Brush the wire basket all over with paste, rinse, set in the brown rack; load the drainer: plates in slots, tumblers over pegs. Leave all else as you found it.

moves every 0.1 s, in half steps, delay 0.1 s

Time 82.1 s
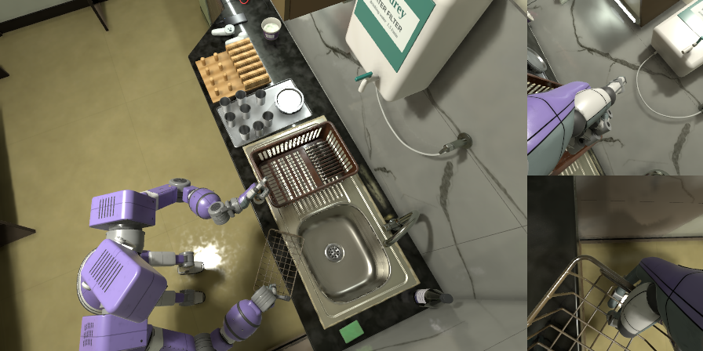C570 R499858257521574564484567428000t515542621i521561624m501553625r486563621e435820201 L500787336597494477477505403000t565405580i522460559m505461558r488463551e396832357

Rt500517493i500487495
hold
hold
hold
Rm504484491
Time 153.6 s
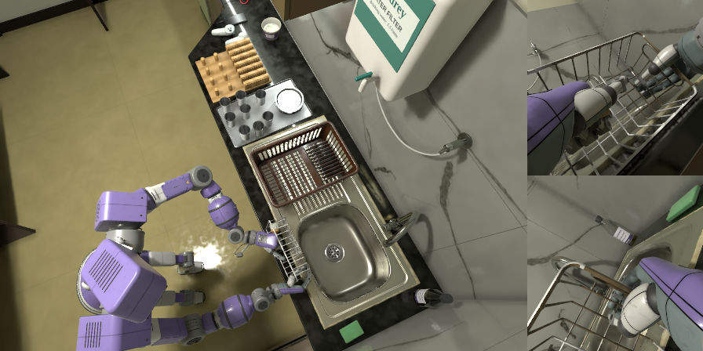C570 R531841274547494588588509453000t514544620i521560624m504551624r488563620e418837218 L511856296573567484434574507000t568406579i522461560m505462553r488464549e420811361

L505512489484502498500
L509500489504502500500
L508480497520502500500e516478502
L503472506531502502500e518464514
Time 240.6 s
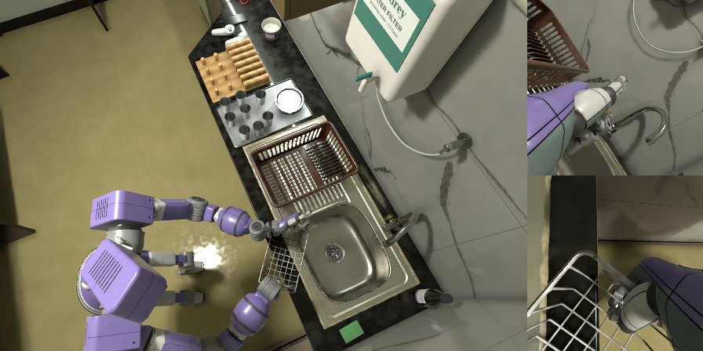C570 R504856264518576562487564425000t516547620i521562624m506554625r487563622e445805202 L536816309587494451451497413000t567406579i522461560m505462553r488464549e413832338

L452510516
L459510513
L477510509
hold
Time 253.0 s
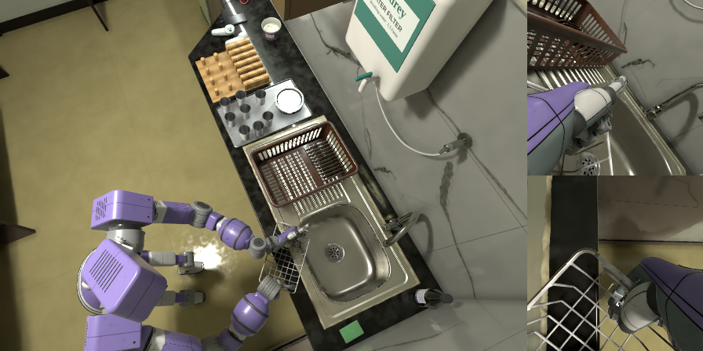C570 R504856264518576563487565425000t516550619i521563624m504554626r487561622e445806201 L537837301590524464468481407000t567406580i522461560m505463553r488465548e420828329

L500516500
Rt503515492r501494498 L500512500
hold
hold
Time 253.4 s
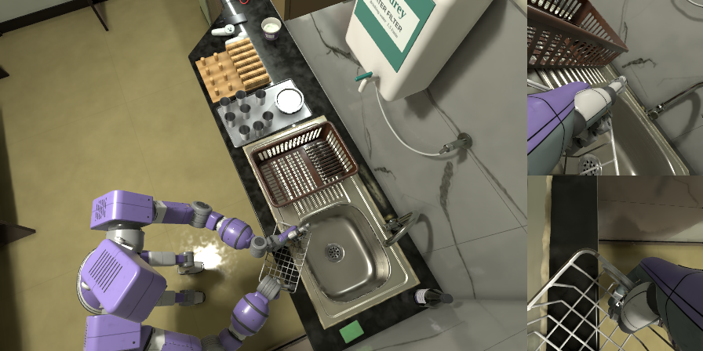C570 R504856264518576562487565425000t517550619i521563624m504554626r487561622e445805202 L537839301590525464468482407000t567406580i522461560m505463552r488465547e421828329

hold
L508510497502500498500
L515512490
L511510476500500498500
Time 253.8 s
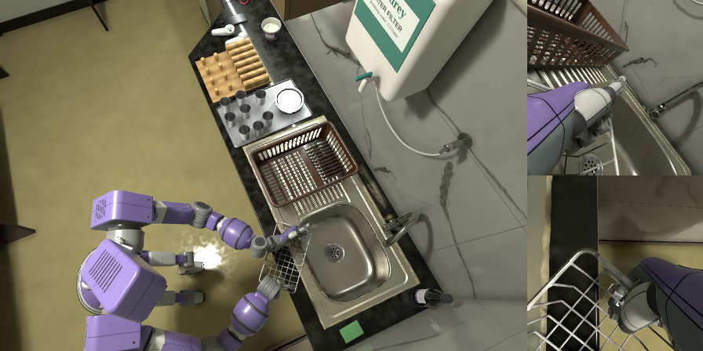C570 R503856264518576562487565425000t517550619i521563624m504554626r487561622e445806202 L538839301590526465468483407000t567406580i522461560m505463552r488465547e422827327

L502508464494500497500
L492504455489498495500
L486502451487496496500
L491494475492498497500
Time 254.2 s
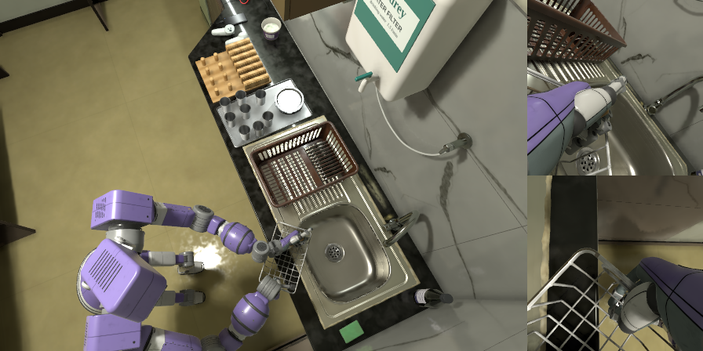C570 R503856264518576562487565425000t517550619i521563624m504554626r487561622e445806201 L538839293590525464469479407000t567406580i522461560m505462552r488464547e422828321

L503480508500500498500
L513488541508500499500
Rr502493498 L517504552512502499500
L510518535
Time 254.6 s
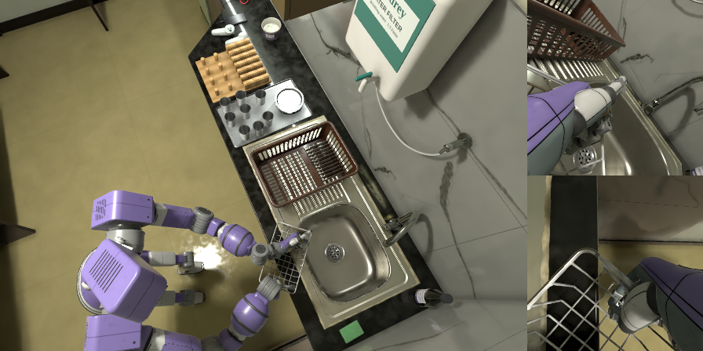C570 R504856264518576563487565425000t517550619i521563624m504554626r487561622e445806201 L539837297590525465469482407000t567406580i522461560m505462552r488464548e423827325

L502520504500502500500
L493514477494500501500e499502490
L487510459488496499500e497506478
L484502454488496497500
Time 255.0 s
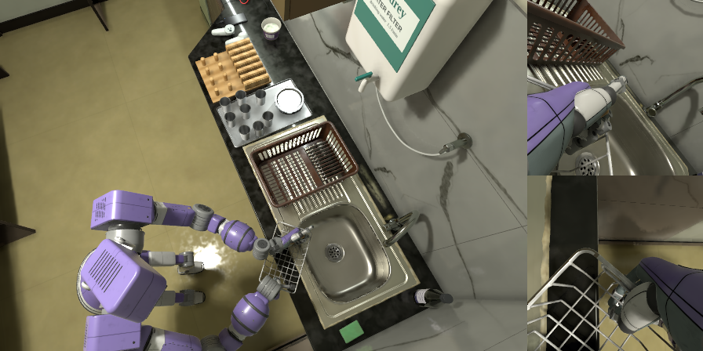C570 R504856264518576563487565425000t517550619i521563624m504554626r487561622e445806201 L539839297590525464468482407000t567406580i522461561m505462552r488464547e423827324

L487502459490496497500
L500490498498498498500
L510484531506500499500
L514496547508502499500
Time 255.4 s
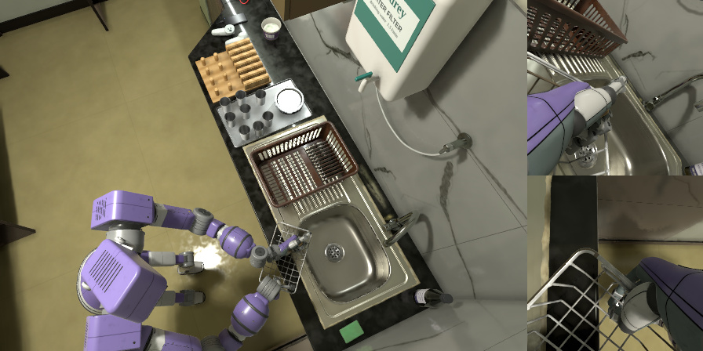C570 R504856264518576563487565425000t517550619i521563624m504554626r487561622e445806201 L538838293590524464469479407000t567406580i522461561m505462552r488464548e423828323

L513514539508502499500
L506518513
L496512486498500500500
L488510467490498499500
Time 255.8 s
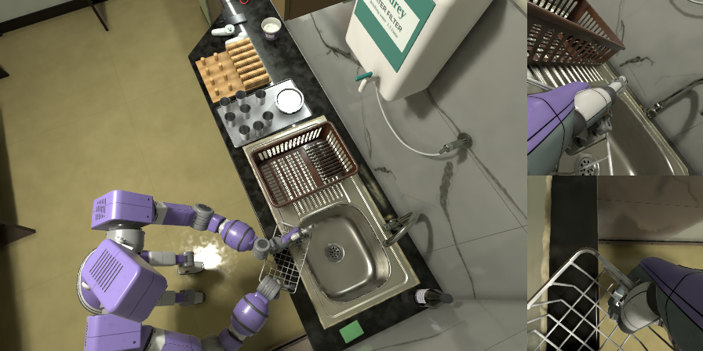C570 R504856264518576562487565425000t517550619i521563624m504554626r487561622e445806201 L540839299590525464468483407000t567406580i522461561m505462552r488464547e423827325

Rm500489494r501493497 L486502455488496497500
L486496455488496499500
L493488479
L506484519504500498500e504492520
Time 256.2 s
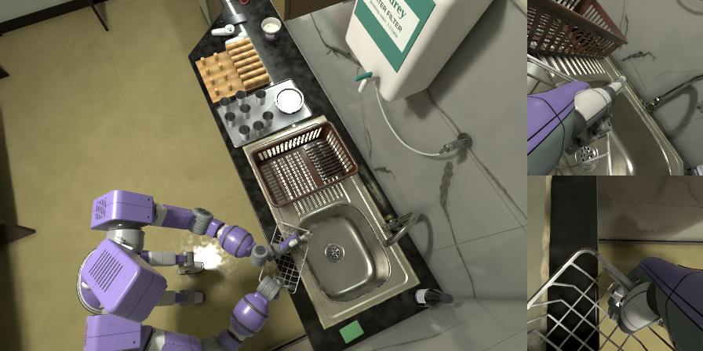C570 R504856264518576563488565425000t517550619i521563624m503554626r487560622e445806201 L537838291590523464469477408000t567406580i522461561m505462552r488464548e422828320

Rm501490495 L517492554512504499500
L514512551510504501500
L507524521506502501500
L499518490500500500500
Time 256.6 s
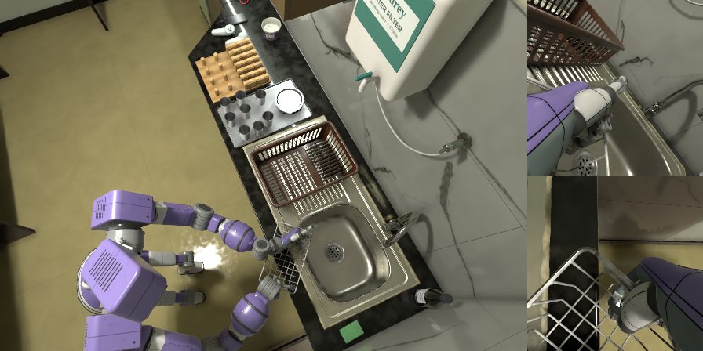C570 R504856264518576563487565425000t517550619i521563624m503554626r487560622e445806201 L540839299590525464467483407000t567406580i522461561m505462552r488464548e423827326

Rt502514493i500486495 L491510473494498499500
L487508457488496499500
L484504452486496500500
L490494471
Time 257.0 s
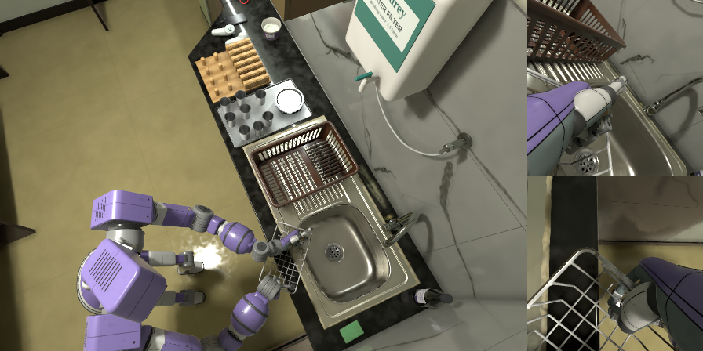C570 R504856264518576562488565425000t517550619i522563624m503554626r487561622e445806201 L538839293590524464468479408000t567406580i522461561m505462552r488464548e422828321

L502480504500500496500
L513486537508502497500
L517502556512502501500
L511518539508502501500
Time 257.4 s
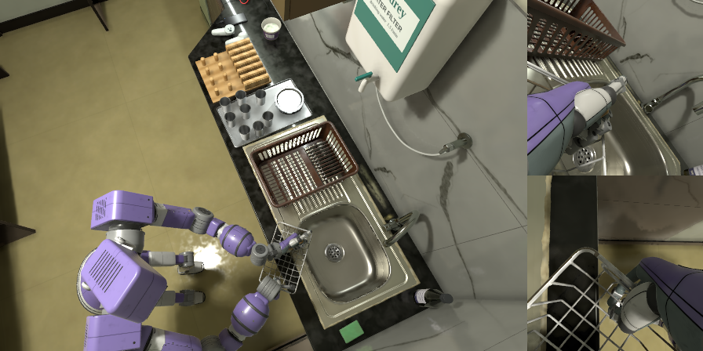C570 R504856264518576563487565425000t517550619i522563624m503554626r487561622e445806201 L539837297590524464468481407000t567406580i522461561m505462552r488464548e422827325

L503522506
L493514477496498499500
L487510459488496499500e497506478
L486504453486496498500
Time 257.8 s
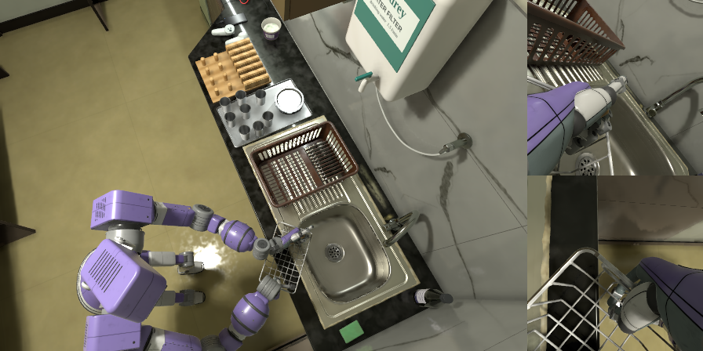C570 R504856264518576562487565425000t517550619i522563624m503554626r487561622e445806201 L539839297590525464468482407000t567406580i522461561m505462552r488464548e422828324

L486508455488496497500
L491506475492496497500
L494508487
hold
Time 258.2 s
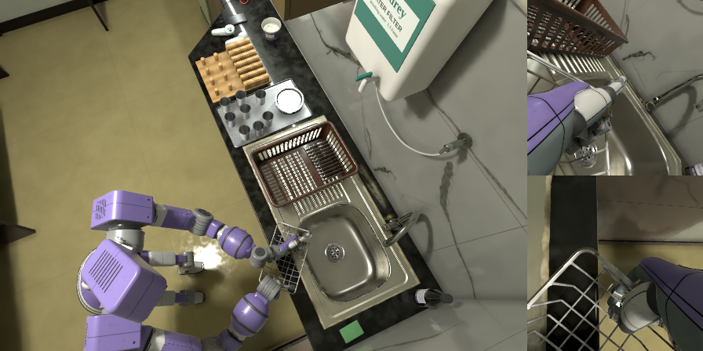C570 R504856264518576562487565425000t517550619i522563624m503554626r487561622e445806201 L537839290590523464469477408000t567406580i522461561m505462552r488464548e422828320

hold
L502494500
L504476503
L515442508499500494500
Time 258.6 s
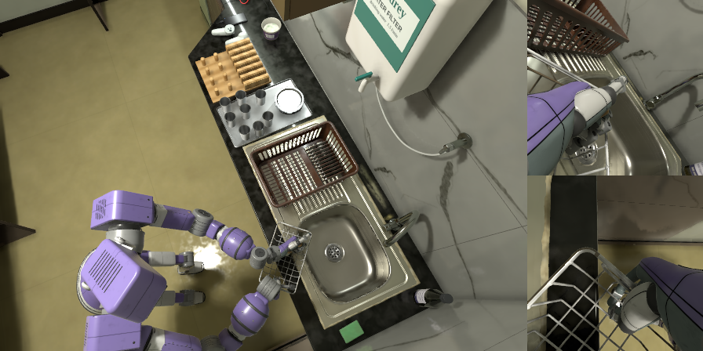C570 R504856264518576562487565425000t517550619i522563624m503554626r487561622e445806201 L537838290590523464469476408000t567406580i522461561m505462552r488464548e422828320

R500500500t501514493 L524420511501504492500
R500494500 L519414510501504492500
R502486500 L511420505501504492500e520478518
R504470500500496496500 L504422500501504494500
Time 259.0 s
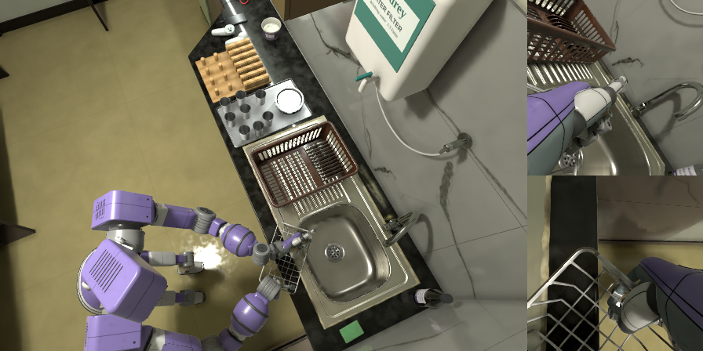C570 R503856264518576562487565425000t517550619i522563624m503554626r487560622e445805201 L541821292591519462466478408000t567406580i522461561m505462552r488464548e427824323

R506458499499492490500 L500426496501506494500
R508460497498486482500t499506498i498489496m501492496e504480479 L497428490501506492500
R512468497497480476500 L496430486503506490500
R516474496496478470500t499510496i499487495m502491496r502493497 L496430480503506490500
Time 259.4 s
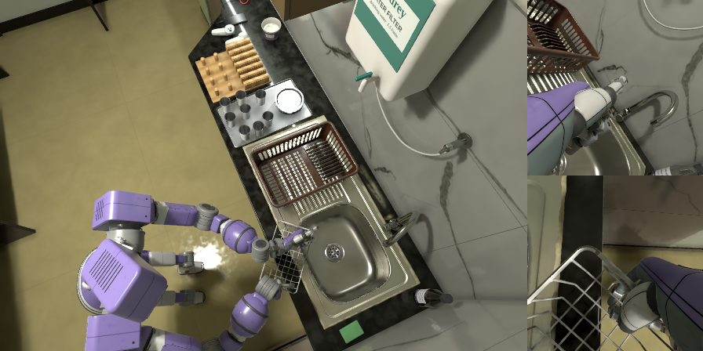C570 R505848264520576562499564423000t517550619i521564624m503554626r487560622e446802198 L541805291590514459461481410000t567406580i522461561m505462552r488464548e430820325

R520478496496480468500t501513493i499485494m502490495 L495432474503508490500
R522482497498482466500 L494436468501508490500
R522484499498482466500m501488494 L494440465501508492500
R522486499498484466500t500512494 L493442457503508490500
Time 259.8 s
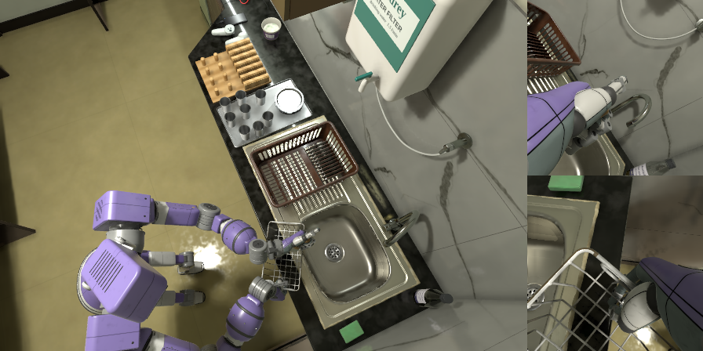C570 R510844263528572563525558423000t517550619i521564624m504555626r487561622e444801193 L540791285588508454455486412000t567406580i522461561m505462552r488464548e433817323

R522486499500486466500 L492448451503508490500e516480482
R522488501502486466500 L491456447501506490500e514480480
R525488503504484465500 L491460441501508490500e513484474
R523490503504484465500 L490466439503508490500e511484476
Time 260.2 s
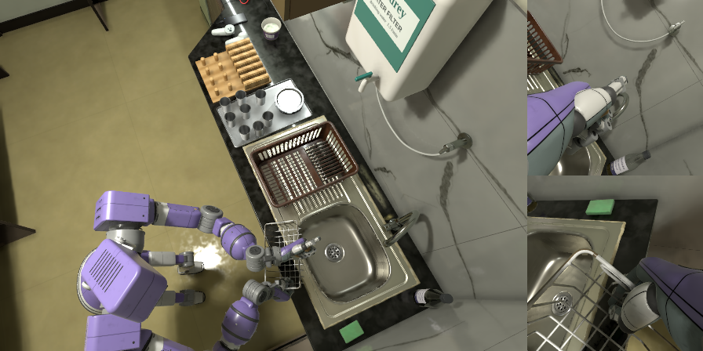C570 R515840264538564566548548426000t516550619i521563624m504555626r487561622e442803189 L538780274586502450450490414000t567406580i522461561m505462552r488464548e435813318

R523490505504484465500 L488470435505510489500e514476486
R521488507506486465500 L486474437506510487500e515474494
R521494507506486465500 L486482439506512485500e516474500
R521496509508484467500 L490488451506510487500e510484499
